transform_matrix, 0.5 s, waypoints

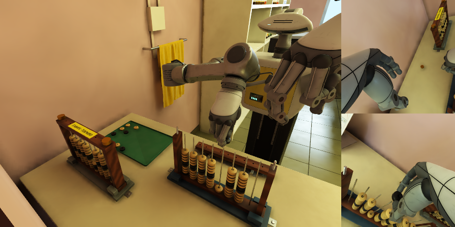R 632 62 247, 0 0 -100, 99 17 0, 11, tips 17 31 122, 18 69 123, 7 48 70, -11 45 62. L 702 211 433, 0 0 -100, -87 50 0, 54, tips 13 -16 134, 26 -86 135, 6 -86 135, -11 -44 71. Base. Camera 1015 250 577, -59 -64 -49, -71 70 -6
right matrix: -0.167 0.986 -0.001 0.632 0.986 0.167 0.001 0.062 0.001 -0.001 -1.000 0.247; gripper: 0.011; thumb: 0.017 0.031 0.122; index: 0.018 0.069 0.123; middle: 0.007 0.048 0.070; ring: -0.011 0.045 0.062
left matrix: -0.498 -0.867 -0.003 0.702 -0.867 0.498 0.002 0.211 -0.001 0.003 -1.000 0.433; gripper: 0.054; thumb: 0.013 -0.016 0.134; index: 0.026 -0.086 0.135; middle: 0.006 -0.086 0.135; ring: -0.011 -0.044 0.071
base: 0.000 0.000 0.000

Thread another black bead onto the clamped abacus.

right matrix: -0.168 0.986 0.001 0.631 0.986 0.168 0.004 0.060 0.004 0.001 -1.000 0.246; gripper: 0.000; thumb: 0.016 0.035 0.121; index: 0.018 0.064 0.121
left matrix: -0.491 -0.871 -0.001 0.702 -0.871 0.491 0.004 0.212 -0.003 0.003 -1.000 0.433; thumb: 0.012 -0.015 0.134; middle: 0.007 -0.086 0.135; ring: -0.011 -0.044 0.072
